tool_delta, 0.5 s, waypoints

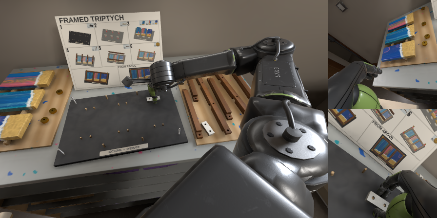R -42 463 452, -1 100 0, -19 0 98, 27, tips 15 26 124, 23 68 125, 6 68 125, -10 43 56, -22 42 51. L -480 277 55, -1 100 1, 66 1 -75, 96, tips 15 12 123, 21 -106 124, 4 -106 125, -13 -107 122, -28 -104 102. Base. Head -41 50. Camera 492, 0 77 64, 100 0 0

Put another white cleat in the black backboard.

R462527439500500501523t500487500i500513500m500512500r500497509l501497507 L500500500 E500500
